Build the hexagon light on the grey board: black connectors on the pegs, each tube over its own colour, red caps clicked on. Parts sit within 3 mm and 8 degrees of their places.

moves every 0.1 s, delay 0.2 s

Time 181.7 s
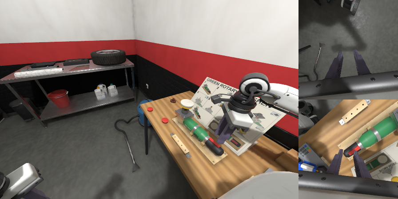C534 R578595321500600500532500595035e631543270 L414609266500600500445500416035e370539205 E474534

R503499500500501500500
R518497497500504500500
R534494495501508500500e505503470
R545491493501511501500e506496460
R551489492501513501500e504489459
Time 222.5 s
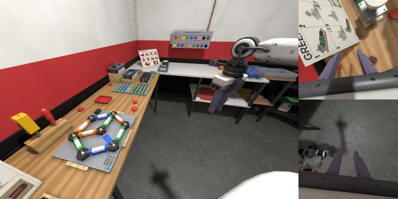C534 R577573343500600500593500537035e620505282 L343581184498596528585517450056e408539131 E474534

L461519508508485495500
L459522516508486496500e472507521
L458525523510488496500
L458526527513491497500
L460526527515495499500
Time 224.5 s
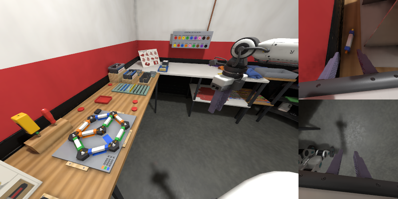C534 R577573343500600500593500537035e620505282 L303615211495576564599514492056e379541162 E474534

L503514518
L504513517
L503512516
L503512514e499503508
L502508510e500503504
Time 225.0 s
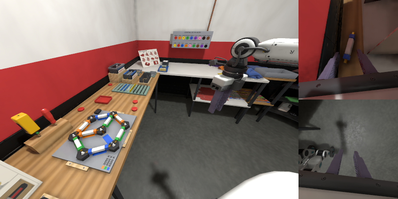C534 R577573343500600500593500537035e620505282 L304624222494576564599514492056e375538171 E474534

hold
hold
L500499499500500500460
L500500499500500500460
L500500500500500500460
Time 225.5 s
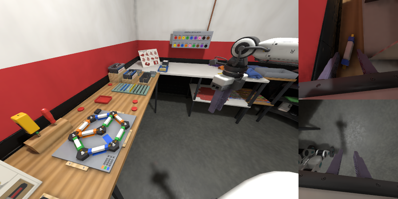C534 R577573343500600500593500537035e620505282 L305626226494576564599514492056e374538173 E474534

hold
L500500500500500500460
L500500500500500500478
hold
hold
hold
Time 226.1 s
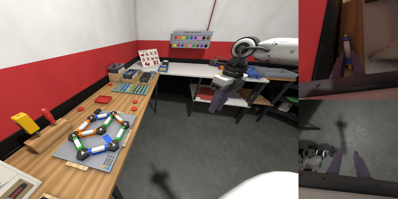C534 R577573343500600500593500537035e620505282 L305626226494576564599514492020e374538173 E474534

hold
L498492490
L496484480
L495480476
L496479475
Re500501500 L499476469e508497482
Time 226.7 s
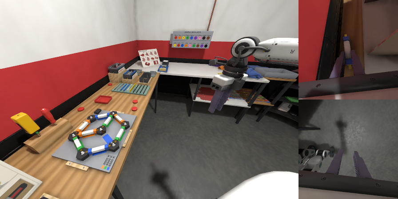C534 R577573343500600500593500537035e620505282 L304622220494576564599514492020e375538170 E474534

L503472462
L508469456499500499500
L514470458499501499500
L522474460498502497500
L528477460496502496500
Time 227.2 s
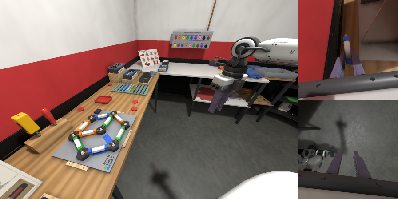C534 R577573343500600500593500537035e620506282 L305608200495577563599513492020e381537158 E474534

L530478460496502496500
L531478460496502496500
L531478460496502496500
L532477462495503496500
L535475472495504496500
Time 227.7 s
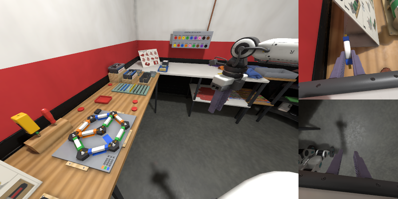C534 R577573343500600500593500537035e620506282 L319596180501582558599507489020e393531142 E474534

L538474486496504496500
L536479510497504498500e525486485
L531486533499504499500e523492488
L527493545
L526498548
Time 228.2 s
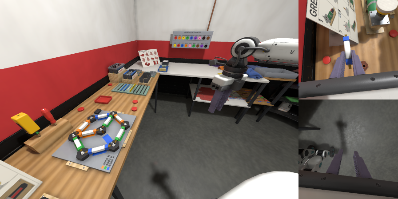C534 R577573343500600500593500537035e620506282 L340582172509586550598501481020e408521133 E474534

L525501549
L524503549
L522505550
L521507551502499500500
L521508551502498500500
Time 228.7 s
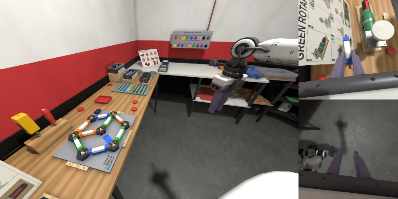C534 R577573343500600500593500537035e620506282 L355582198510586549598500480020e414518130 E474534

L521507550502498499500
L522508550
L522508550502499500500e482500511
L522508549502497500500e480501513
L522507548501496500500e477500516
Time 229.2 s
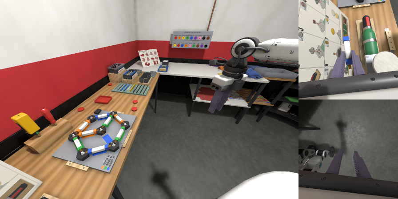C534 R577573343500600500593500537035e620506282 L367587226509586551598500483020e409515134 E474534

L524508548501496500500
L525508547501495500500
L525508546501493500500
L526509545500492500500
L528509545500490501500
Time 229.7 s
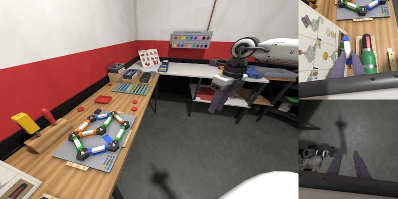C534 R577573343500600500593500537035e620506282 L380591253504585552600501491020e395515144 E474534

L528509544501489501500
L528508543501488501500
L528508543501486501500
L529508543502485501500e485562574
L530507542502485501500
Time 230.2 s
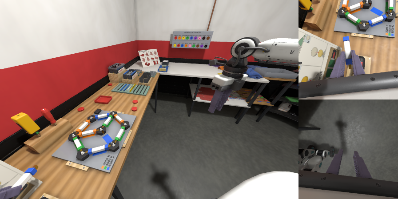C534 R577573343500600500593500537035e620506282 L395596277493585552599502510020e376534168 E474534

L531507540502484502500e507544582
L532508539502484502500e516535580
L532508539503484502500
L533508538504484502500e530519569
L533507537505485502500e530502564
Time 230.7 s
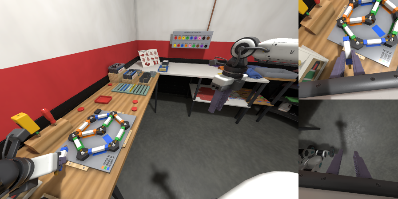C534 R577573343500600500593500537035e620505282 L412601300475583550592504540020e375562211 E474534

L533507537505486502500e530489560
L532508538506486501500e534483556
L531509538506486501500e537481550
L528514539505489501500e537480543
L523519539504493500500e535481534
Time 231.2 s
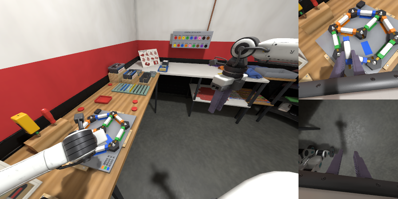C534 R577573343500600500593500537035e620506282 L430605321456577547576503565020e393562247 E474534

L515519532503497499500e526486522
L508517523e515491512
L503511511500501499500e506496505
hold
hold
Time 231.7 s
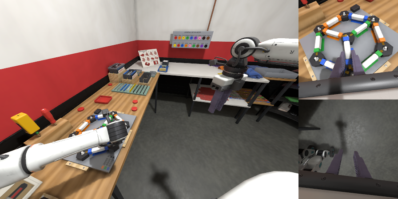C534 R577573343500600500593500537035e620505282 L438614338451573547569500572020e410553264 E474534

L500500500
L501501500
L502505500499499500500
L502508500498499501500
L502508500
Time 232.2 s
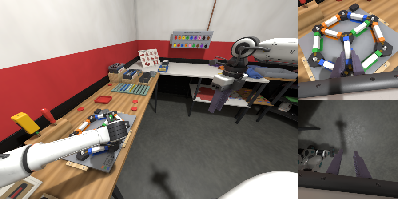C534 R577573343500600500593500537035e620506282 L438614338451574547569500572020e410553264 E474534

L501507499
L501504499
L501502499
L501503499499500499500
L500505500498500498500
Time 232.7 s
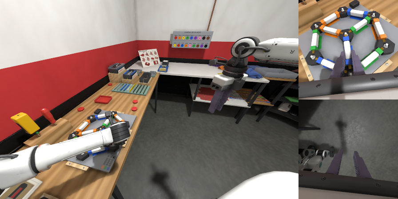C534 R577573343500600500593500537035e621506282 L439618338450574545569502573020e412555265 E474534

L499508500498500498500
L499509500498500498500
hold
L500501501
hold
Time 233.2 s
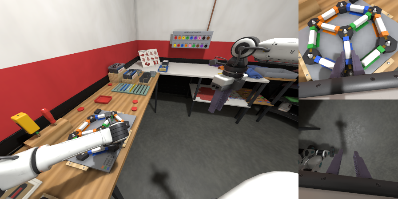C534 R577573343500600500593500537035e620506282 L439621338453577543569502573020e412556265 E474534

hold
L500501500500500500515
hold
hold
hold
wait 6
